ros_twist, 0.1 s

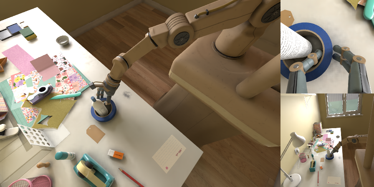R 344 451 20, 16 57 -80, 96 -27 0, 20, tips 0 -17 122, 10 18 123, -10 17 122. Camera 44 501 543, 33 -35 -88, -72 -70 1

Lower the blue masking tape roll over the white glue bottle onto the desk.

twist: {linear: {x: 0.001, y: 0.001, z: 0.069}, angular: {x: 0.00, y: 0.00, z: 0.00}}
gripper: {position: 0.022}
thumb: {thumb_x: 0.000, thumb_y: 0.000, thumb_z: 0.000}
index: {index_x: 0.000, index_y: 0.000, index_z: 0.000}
middle: {middle_x: 0.000, middle_y: -0.015, middle_z: -0.004}
